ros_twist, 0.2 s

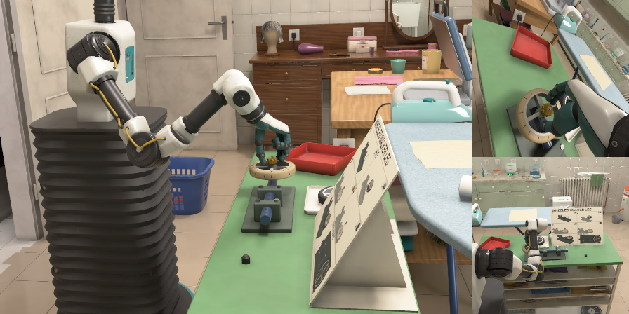R 559 -274 112, 0 0 -100, 76 65 0, 39, tips 15 20 124, 24 74 125, 7 74 125, -10 40 66, -21 39 59. Base. Camera 726 -1840 588, -16 94 -29, 99 15 -4

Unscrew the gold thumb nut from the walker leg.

twist: {linear: {x: -0.001, y: 0.004, z: -0.003}, angular: {x: 0.00, y: 0.01, z: -1.90}}
gripper: {position: 0.040}
thumb: {thumb_x: 0.000, thumb_y: 0.000, thumb_z: 0.000}
index: {index_x: 0.000, index_y: 0.000, index_z: 0.000}
middle: {middle_x: 0.000, middle_y: 0.000, middle_z: 0.000}
ring: {ring_x: 0.000, ring_y: 0.000, ring_z: 0.000}
little: {little_x: 0.000, little_y: -0.001, little_z: 0.005}
cmd_vel: {linear: {x: 0.000, y: 0.000}, angular: {z: 0.00}}
